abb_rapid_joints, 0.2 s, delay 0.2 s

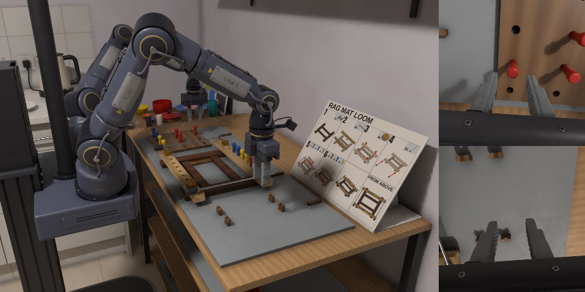R joints 17 24 -2 93 -22 58 -7, 460 -379 154, 0 0 -100, 0 -100 0, 35. L joints 30 43 27 80 -42 64 -80, 536 342 99, 0 0 -100, -100 1 0, 36. Torso joints 515. Base. Camera -33 -1215 645, 37 85 -38, 91 -41 -1
T_ROB_R: MoveAbsJ [16.5,24.2,-1.7,92.8,-21.8,58.1,-7.3], vmax, fine, tool0;
T_ROB_R: g_MoveTo 34.6;
T_ROB_L: MoveAbsJ [30.0,42.5,26.8,80.2,-42.4,63.7,-80.1], vmax, fine, tool0;
T_ROB_L: g_MoveTo 35.8;
Set_torso [514.5];
Set_base [0.0,0.0,0.0];

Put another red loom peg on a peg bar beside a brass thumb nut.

T_ROB_L: MoveAbsJ [30.1,43.2,26.4,80.7,-42.8,62.6,-79.6], vmax, fine, tool0;
Set_base [0.1,0.0,0.0];
